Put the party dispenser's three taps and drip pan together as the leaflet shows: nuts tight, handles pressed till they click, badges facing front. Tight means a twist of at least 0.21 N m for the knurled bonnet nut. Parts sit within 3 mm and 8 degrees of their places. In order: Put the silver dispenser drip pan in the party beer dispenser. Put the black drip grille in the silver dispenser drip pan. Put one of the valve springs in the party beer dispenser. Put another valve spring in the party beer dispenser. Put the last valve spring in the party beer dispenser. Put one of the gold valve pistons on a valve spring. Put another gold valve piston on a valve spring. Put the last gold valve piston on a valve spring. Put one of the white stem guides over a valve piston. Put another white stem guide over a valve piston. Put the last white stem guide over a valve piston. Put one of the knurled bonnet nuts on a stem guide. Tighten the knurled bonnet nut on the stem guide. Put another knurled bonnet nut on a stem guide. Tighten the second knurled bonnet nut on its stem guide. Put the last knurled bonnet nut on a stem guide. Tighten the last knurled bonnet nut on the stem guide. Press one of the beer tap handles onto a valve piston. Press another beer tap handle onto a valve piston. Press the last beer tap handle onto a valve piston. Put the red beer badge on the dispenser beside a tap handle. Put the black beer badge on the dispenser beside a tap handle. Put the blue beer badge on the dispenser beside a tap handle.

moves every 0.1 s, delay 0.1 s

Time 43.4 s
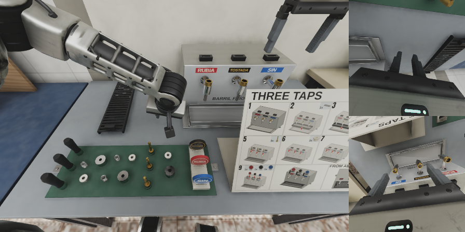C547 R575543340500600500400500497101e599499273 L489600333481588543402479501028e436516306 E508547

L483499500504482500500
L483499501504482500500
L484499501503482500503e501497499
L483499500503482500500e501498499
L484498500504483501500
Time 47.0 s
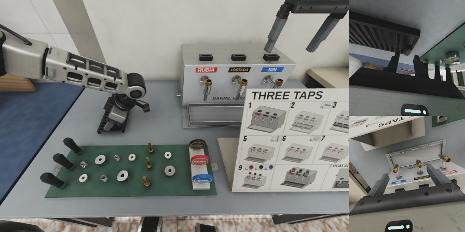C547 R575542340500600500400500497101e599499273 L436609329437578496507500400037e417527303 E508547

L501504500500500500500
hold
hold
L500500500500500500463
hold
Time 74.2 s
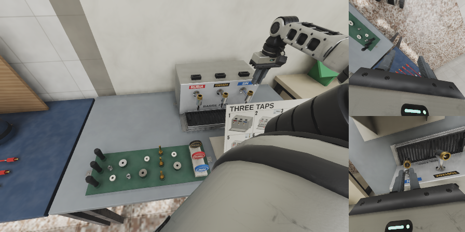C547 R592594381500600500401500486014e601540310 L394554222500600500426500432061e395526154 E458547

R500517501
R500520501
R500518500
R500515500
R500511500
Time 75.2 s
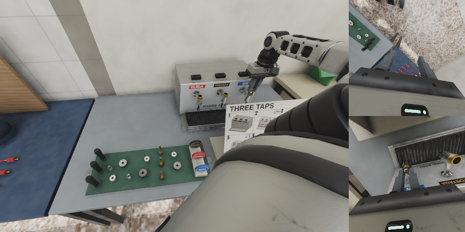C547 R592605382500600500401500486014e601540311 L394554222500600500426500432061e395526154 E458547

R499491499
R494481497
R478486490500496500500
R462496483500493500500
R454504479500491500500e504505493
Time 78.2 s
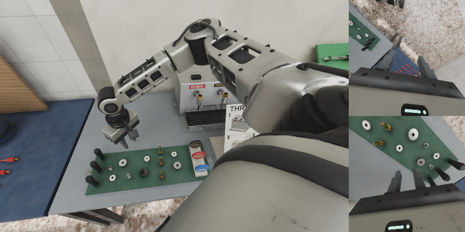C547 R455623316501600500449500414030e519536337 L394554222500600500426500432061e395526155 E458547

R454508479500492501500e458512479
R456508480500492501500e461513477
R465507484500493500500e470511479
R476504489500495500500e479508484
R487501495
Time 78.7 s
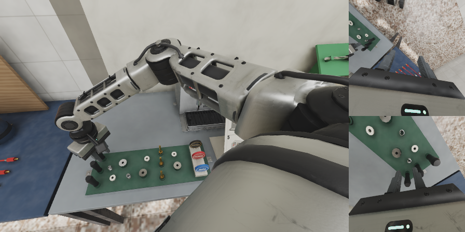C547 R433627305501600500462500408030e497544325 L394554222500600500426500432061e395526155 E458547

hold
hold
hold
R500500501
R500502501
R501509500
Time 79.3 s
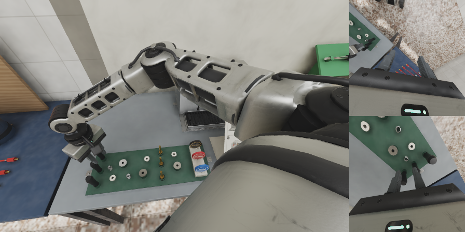C547 R430627304500600500463500407030e494544322 L394554222500600500426500432061e395526155 E458547

R503519499
R504528499
R505533498
R504532498
R502528499e496514492
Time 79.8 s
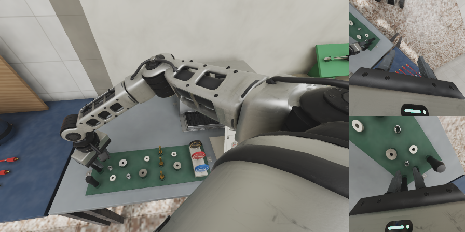C547 R432639304500600500463500407030e494551321 L394554222500600500426500432061e395526155 E458547

R501523500
R500518500
R500511499
hold
hold
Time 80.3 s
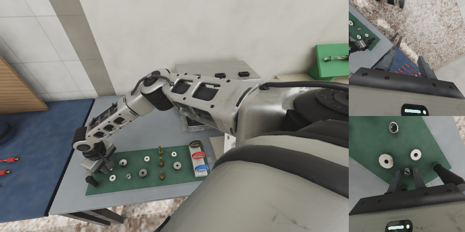C547 R433650304500600500463500407030e493558317 L394554222500600500426500432061e395526154 E458547

R500500501500500500470
hold
hold
hold
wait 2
R501488500
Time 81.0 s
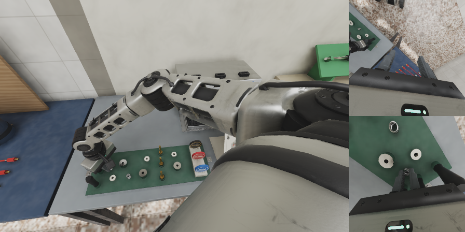C547 R432650304500600500463500407014e493558317 L394554222500600500426500432061e395526154 E458547

R505477502
R518474510500504500500
R533477518500508500500
R541480523500510500500e537477529
R544483524500510500500e541479526
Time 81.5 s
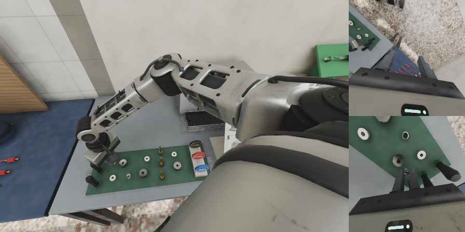C547 R440640308500600500457500410014e501550326 L394554222500600500426500432061e395526155 E458547

R545484524499511499500e543483522
R545484524499511499500e544483518
R544484525500510499500
R544484525500510499500
R545484525500510499500
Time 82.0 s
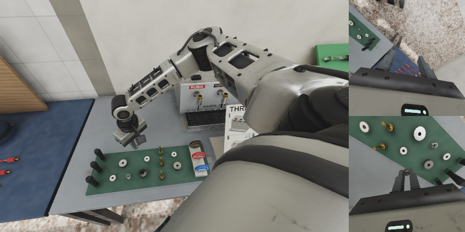C547 R464631322500600500440500420014e524540338 L394554222500600500426500432061e395526154 E458547

R545484524500511500500
R544484524500511500500e549487499 Le500500500
R544484525500510499500e548489496
R544483525500510499500e549491491
R545484524500510500500e547494488
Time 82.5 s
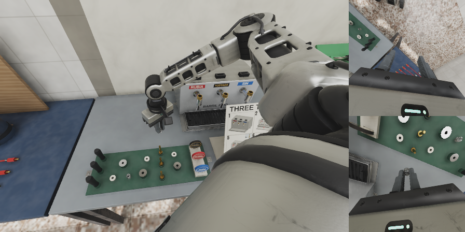C547 R488622336500600500426500433014e552535339 L394555222500600500426500432061e395526154 E458547

R544484524500510500500
R544483524500511499500
R544484525500511499500
R544484525500510500500
R545484525500510499500
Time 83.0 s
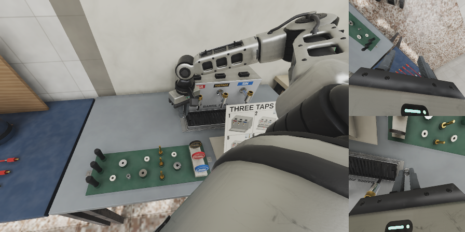C547 R512613350500600500414500449014e577533331 L394554222500600500426500432061e395526154 E458547

R545484525500510499500
R544484524500510500500
R544483524500511500500
R544483525500511499500
R543484525500510499500
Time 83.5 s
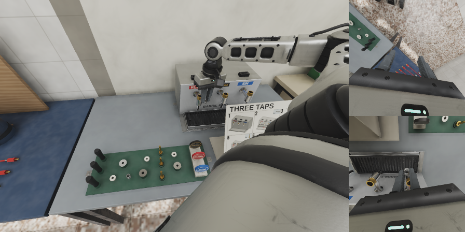C547 R536604363499600500406499467014e592536320 L394554222500600500426500432061e395526154 E458547

R542485524500510499500
R540485522501509499500e505505493
R533488518501507500500e504504494
R523492513500506500500e501502498
R512496507
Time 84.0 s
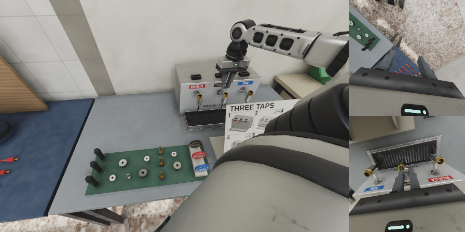C547 R557595376499600500401499483014e597538315 L394554222500600500426500432061e395526155 E458547

hold
hold
hold
R500509500
R500517500
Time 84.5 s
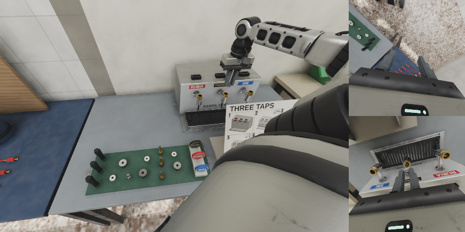C547 R560594378500600500401500486014e597538315 L394554222500600500426500432061e395526155 E458547

R500520500
R500518499
R500515499
R500511500
R500506500
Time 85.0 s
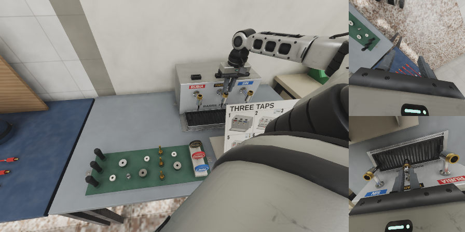C547 R560603377500600500401500486014e596538316 L394554222500600500426500432061e395526155 E458547

hold
hold
hold
R500502500500500500510
R499501500
R498491499
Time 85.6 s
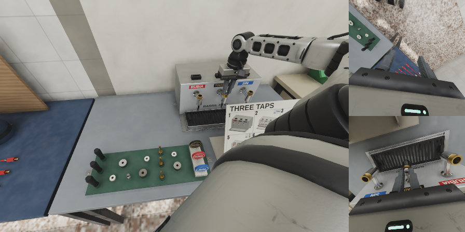C547 R560605377500600500401500486024e596538316 L394554222500600500426500432061e395526155 E458547

R494481496
R480489485
R465503475
R458512471
R457514470500500500500
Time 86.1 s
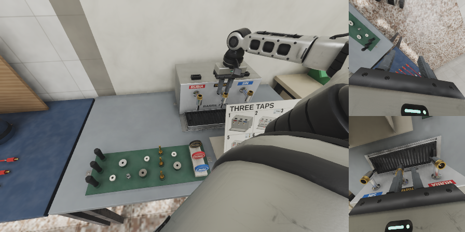C547 R552602371500600500401500486024e597538316 L394554222500600500426500432061e395526155 E458547

R457516469
R457516468
R457516468
R458515469500500501503e478493520 Le501500500
R457515470e473493523
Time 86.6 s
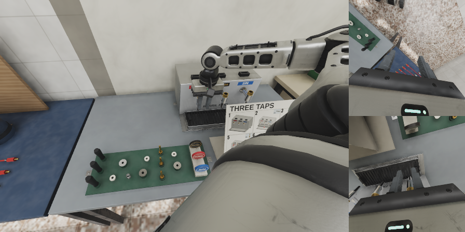C547 R529610354501600500401501486024e590536322 L394554222500600500426500432061e395526155 E458547

R457515471e467497524
R458517468
R457515469
R457515469
R457515469
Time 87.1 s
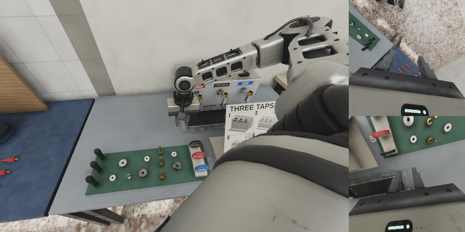C547 R506619337500600500401500486027e571535334 L394554222500600500426500432061e395526155 E458547

R457515469e448506514
R457515469e446507510
R457516469e445512505
R457516470500500500503e447513501
R458515470e447514496
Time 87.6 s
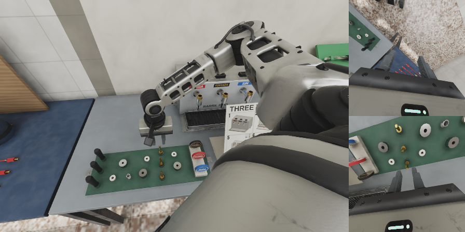C547 R483628319500600500401500486027e543539340 L394554222500600500426500432061e395526155 E458547

R457515470e450515492
R458515470e453517488
R461514471e457516485
R468511477e466511486
R478508484
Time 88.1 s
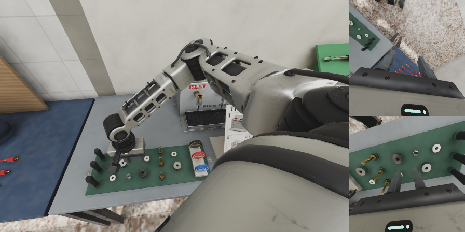C547 R460636302501600500401501486030e515548334 L394554222500600500426500432061e395526155 E458547

R489504492
hold
R500500500
R500500500
R500501500
R500507498
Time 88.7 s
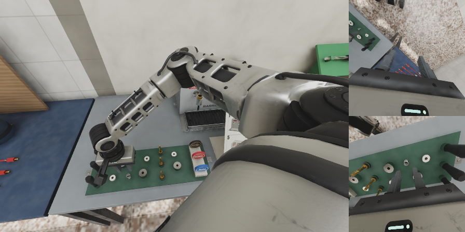C547 R454638298500600500401500486030e509550331 L394554222500600500426500432061e395526155 E458547

R501514495
R501519494
R501521496
R501520498
R500516499
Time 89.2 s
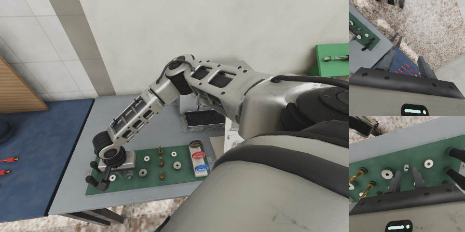C547 R454646296501600500401501486030e507555329 L394554222500600500426500432061e395526155 E458547

R500509500
hold
hold
R500499500500500500470
hold
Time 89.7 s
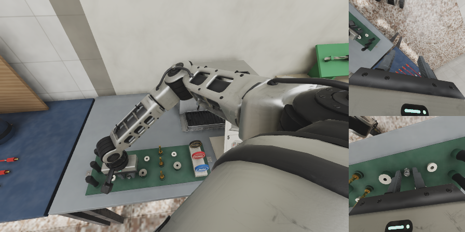C547 R455650296500600500401500486030e507558328 L394554222500600500426500432061e395526155 E458547

hold
hold
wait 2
R501489501
R503478503e506484508
R513473513e516478514
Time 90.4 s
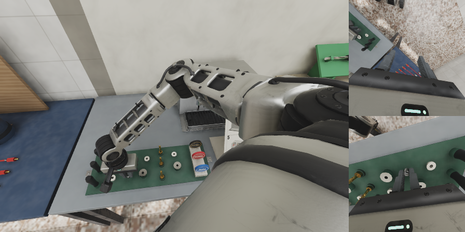C547 R455647296500600500401500486014e508557328 L394554222500600500426500432061e395526155 E458547

R524474524e529477518
R531475531e540478519
R534477533e543479516
R534479533e543481512
R534479533e546481509
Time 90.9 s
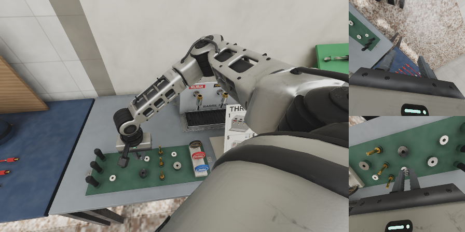C547 R469633310500600500401500486014e524545337 L394554222500600500426500432061e395526154 E458547

R534479534e546483505
R534479534e545485501
R534479533e545486498
R534479534500500500500e544488494 Le500500501
R534479534e542491492
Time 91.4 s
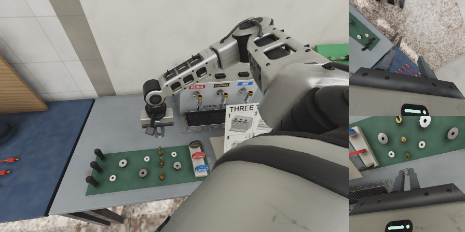C547 R487622329500600500401500486014e549536340 L394554222500600500426500432061e395526154 E458547

R534479534
R534479534
R534479534
R533479534
R534479534
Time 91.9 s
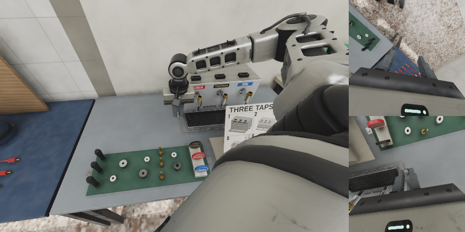C547 R505611348499600500401499486014e571534334 L394555222500600500426500432061e395527154 E458547

R534479533
R533479533
R532479533
R531481531
R525485524
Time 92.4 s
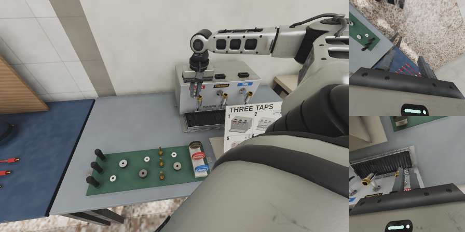C547 R523599366499600500401499486014e583533328 L394555222500600500426500432061e395527154 E458547

R518489517
R508494509
R502498503
R500500501
hold
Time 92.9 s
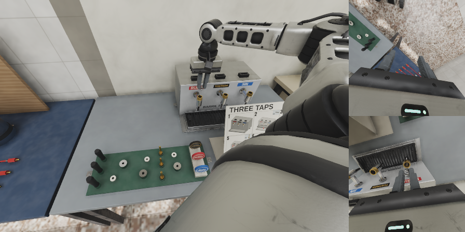C547 R530595373500600500401500486014e585533326 L394555222500600500426500432061e395527154 E458547

R500502500
R500509500
R500517500
R500520500
R500518499
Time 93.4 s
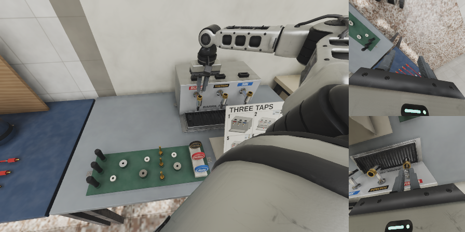C547 R530600373500600500401500486014e584534327 L394555222500600500426500432061e395527154 E458547

R500515500
R500512500
hold
R500502500
hold
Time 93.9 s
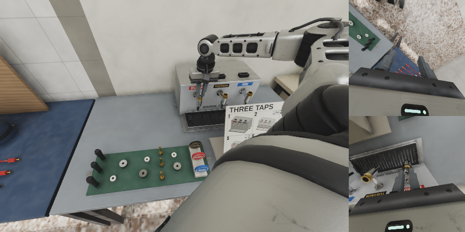C547 R530606373500600500401500486014e583535327 L394555222500600500426500432061e395527154 E458547

hold
R500501500500500500510
hold
R499492499
R496484496
R485492485
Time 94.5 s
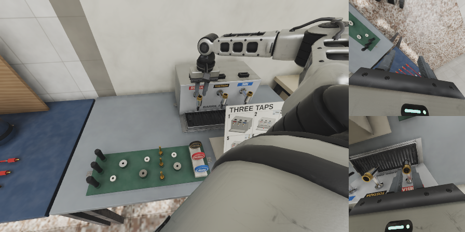C547 R529604372500600500401500486024e583535327 L394555222500600500426500432061e395527154 E458547

R473508473
R467519468
R468522467
R468523467e481501512
R467523467e477500514
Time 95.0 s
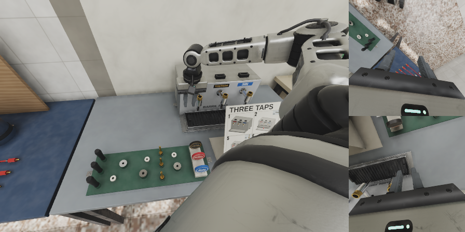C547 R515611357500600500401500486024e580536330 L394555222500600500426500432061e395527154 E458547

R467523467
R468523467
R468523467
R467523467500500500497
R468522468
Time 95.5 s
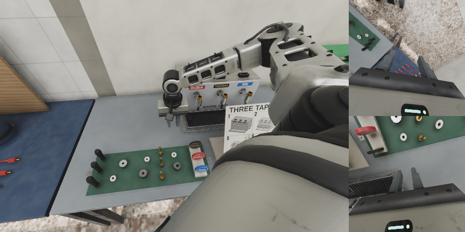C547 R497624339500600500401500486024e565538336 L394555222500600500426500432061e395527154 E458547

R470520470e464511507
R477516476e469509504
R484512483e479507502
R491506492e490503501
hold
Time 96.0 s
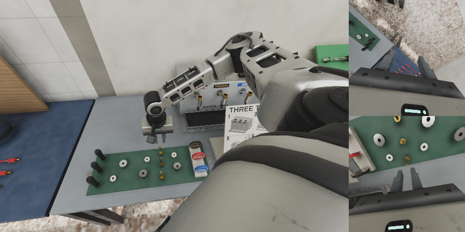C547 R485633326501600500401501486021e547544339 L394555222500600500426500432061e395526154 E458547

hold
hold
hold
R501506495
R501513490
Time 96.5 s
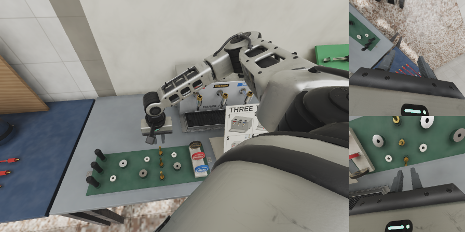C547 R484633326500600500401500486021e547544339 L394555222500600500426500432061e395527154 E458547

R501519492
R500521497
R500520499
R501517500
R500510500
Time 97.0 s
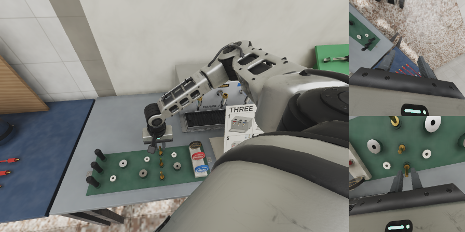C547 R485643323501600500401501486021e544549339 L394555222500600500426500432061e395527154 E458547

hold
hold
R500499500500500500479
hold
R500500500
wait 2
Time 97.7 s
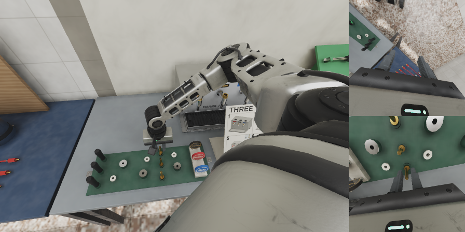C547 R485644323500600500401500486020e543550338 L394555222500600500426500432061e395527154 E458547

hold
hold
hold
R500488500
R502476501e509486502
R512468507e522478502
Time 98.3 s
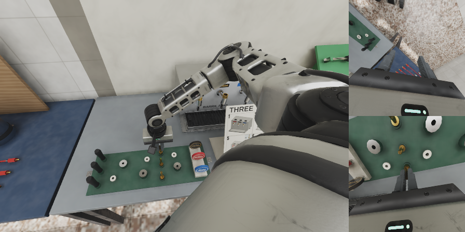C547 R485641323500600500401500486007e544550339 L394555222500600500426500432061e395527154 E458547

R526466513
R536471519
R542477522
R544480523
R544480523
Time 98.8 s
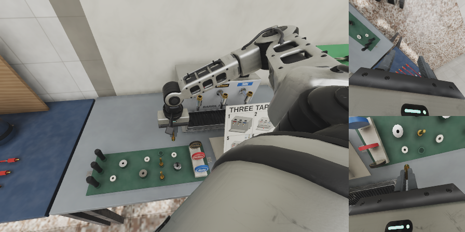C547 R502625332500600500401500486007e564540336 L394555222500600500426500432061e395527154 E458547

R545480523
R545481524
R545481524
R545481524
R544480523
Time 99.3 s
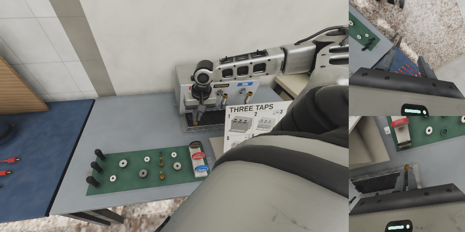C547 R526615345500600500401500486007e589537323 L394555222500600500426500432061e395527154 E458547

R544480523
R544480524
R544481524e515504479
R544481523e512506483
R545480523e509506486
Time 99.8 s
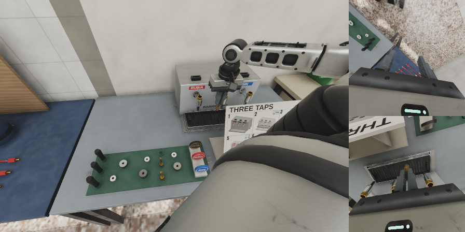C547 R550604359500600500401500486007e601538310 L394555222500600500426500432061e395527154 E458547

R545480523
R544481524
R544481524
R544480523
R543481523
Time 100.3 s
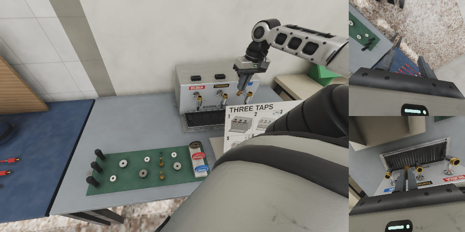C547 R574593372500600500401500486007e604539306 L394555222500600500426500432061e395527154 E458547

R541482522
R533486518
R522490513
R511495507
R503498502
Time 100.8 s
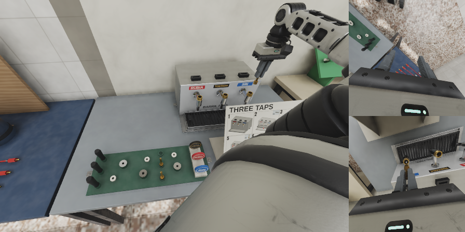C547 R591585381500600500401500486007e602537310 L394555222500600500426500432061e395527154 E458547

R500499500500500500500
R500500500
hold
R500502500
R500508500
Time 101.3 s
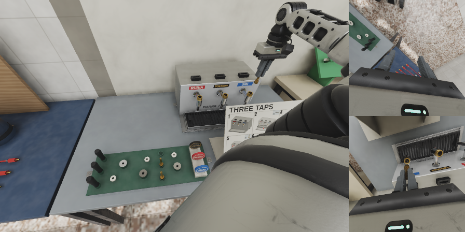C547 R592585381500600500401500486007e601537310 L394555222500600500426500432061e395527154 E458547

R500516501
R500521501
R500522500
R500519500
R500515500
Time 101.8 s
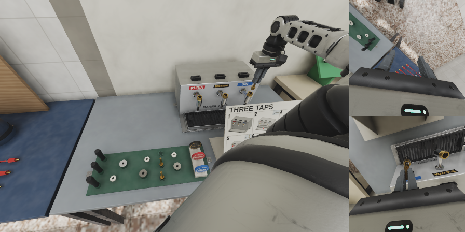C547 R592595382500600500401500486007e601537310 L394555222500600500426500432061e395527154 E458547

R500512500
R500510500
R500506500
hold
hold
